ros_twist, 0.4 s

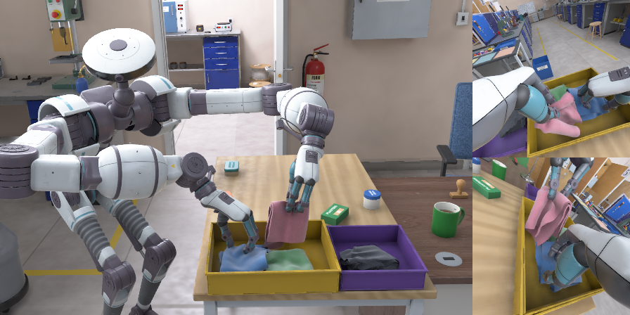R 769 -87 46, 9 3 -100, 98 20 9, 37, tips 22 30 153, 30 87 154, 6 88 154. L 878 19 159, -21 -20 -96, -69 72 0, 4, tips 26 -40 155, 29 -65 156, 6 -63 154. Base. Camera 1523 -931 757, -62 69 -37, 75 66 -3

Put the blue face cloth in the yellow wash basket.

right_twist: {linear: {x: -0.001, y: 0.000, z: 0.028}, angular: {x: 0.01, y: 0.02, z: -0.03}}
right_gripper: {position: 0.038}
right_thumb: {thumb_x: 0.000, thumb_y: 0.000, thumb_z: 0.000}
right_index: {index_x: 0.000, index_y: 0.000, index_z: 0.000}
right_middle: {middle_x: 0.000, middle_y: 0.000, middle_z: 0.000}
left_twist: {linear: {x: 0.000, y: 0.000, z: 0.000}, angular: {x: 0.00, y: 0.00, z: 0.00}}
left_gripper: {position: 0.000}
left_thumb: {thumb_x: 0.000, thumb_y: 0.000, thumb_z: 0.000}
left_index: {index_x: 0.000, index_y: 0.000, index_z: 0.000}
left_middle: {middle_x: 0.000, middle_y: 0.000, middle_z: 0.000}
cmd_vel: {linear: {x: 0.000, y: 0.000}, angular: {z: 0.000}}
